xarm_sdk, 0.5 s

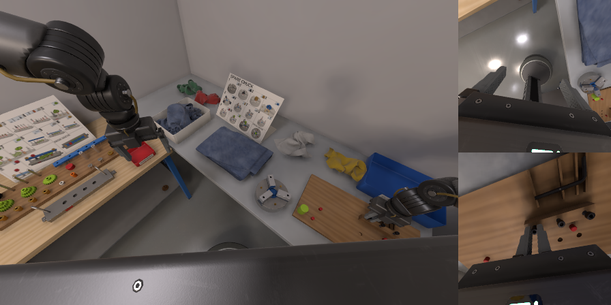R 260 -628 59, -1 0 -100, -70 -72 1, 12. L 431 238 369, 0 0 -100, 22 -97 0, 110. Base. Camera 124 -4 762, 60 -3 -80, -6 -100 0
right.set_servo_cartesian([259.7, -628.0, 59.1, 179.6, 0.0, -44.3])
right.set_gripper_position(91)
left.set_servo_cartesian([430.9, 237.8, 369.1, 179.8, 0.1, 12.9])
left.set_gripper_position(850)
base.move(0.0, 0.0, 0.0)

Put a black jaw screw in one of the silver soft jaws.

right.set_servo_cartesian([262.6, -626.0, 104.0, 180.0, 0.2, -43.8])
right.set_gripper_position(0)
left.set_servo_cartesian([431.0, 238.1, 369.0, 179.8, 0.1, 12.9])
